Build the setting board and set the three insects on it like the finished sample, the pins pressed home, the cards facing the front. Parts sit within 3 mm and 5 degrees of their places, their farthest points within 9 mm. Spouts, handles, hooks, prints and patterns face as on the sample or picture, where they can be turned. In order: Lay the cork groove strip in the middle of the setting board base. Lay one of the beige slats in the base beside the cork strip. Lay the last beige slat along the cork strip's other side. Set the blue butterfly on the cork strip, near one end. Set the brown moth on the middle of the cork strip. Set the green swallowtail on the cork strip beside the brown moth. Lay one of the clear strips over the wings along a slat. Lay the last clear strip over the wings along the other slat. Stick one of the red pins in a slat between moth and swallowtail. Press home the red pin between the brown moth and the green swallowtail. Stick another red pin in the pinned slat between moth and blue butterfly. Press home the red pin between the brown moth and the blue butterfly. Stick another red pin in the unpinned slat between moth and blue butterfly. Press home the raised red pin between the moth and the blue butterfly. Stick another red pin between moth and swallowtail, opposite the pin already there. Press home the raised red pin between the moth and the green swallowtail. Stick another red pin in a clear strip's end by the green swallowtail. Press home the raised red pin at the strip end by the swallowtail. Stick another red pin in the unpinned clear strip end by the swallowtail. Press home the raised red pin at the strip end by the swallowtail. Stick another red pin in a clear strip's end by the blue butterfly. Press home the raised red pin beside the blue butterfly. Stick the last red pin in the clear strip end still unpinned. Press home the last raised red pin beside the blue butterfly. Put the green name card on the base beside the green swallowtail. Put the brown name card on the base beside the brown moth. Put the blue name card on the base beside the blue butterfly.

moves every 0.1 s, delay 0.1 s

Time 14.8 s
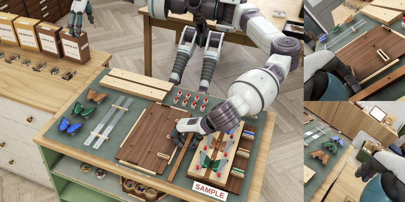C542 R416685593500600500463499407119t521486652i530630654m506630655e394687713 L531735452497600501592503460021t521463653i533422654m509422654e631675517

L500503500
hold
Lt500499500m500499501
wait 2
Lt500497500i500503500m500502500
Lt500495500i500505500m500505500
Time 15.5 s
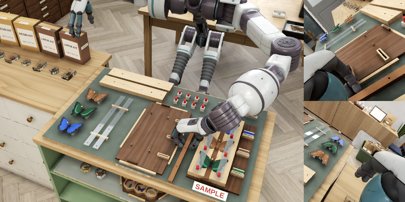C542 R416685593500600500463499407119t521486652i530630654m506630655e394687713 L531735451497600500592503460020t521462653i533422655m509423654e631675517

hold
Lt500495500i500505500m500505500
Lt500499500i500505500m499500500
Lt501495498i500501499m500501499
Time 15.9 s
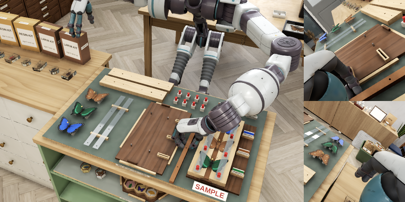C542 R416685593500600500463499407119t521486652i530630654m506630655e394687713 L531735451498600500592502460014t521461654i534427655m509427655e631675517

Lt501488497i499503499m500504498
Lt502481494i499506497m500507497
Lt502480494i499507497m499508497
Li499508497m499508497
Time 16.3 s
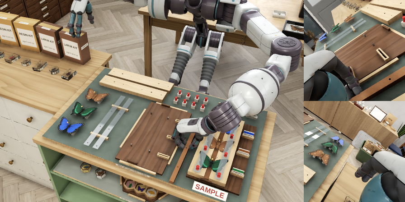C542 R417685593500600500463499407119t521486652i530630654m506630655e394687713 L531735451498600500592502460012t521459653i534428654m509427654e631675517

L499498500
L499491500
L496483502e497491499
L492479505e497488500
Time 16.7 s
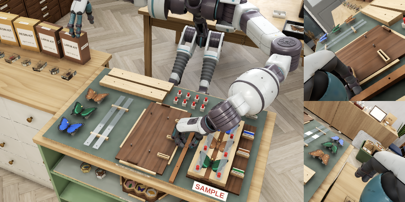C542 R416685592500600500463500407119t521486652i530630654m506630655e394687713 L530732452498600501592502460011t521459653i534427654m509427654e631674517

L484481510e495488500
L475486515e492492499
L465490521e489492499
L457495526e484493498
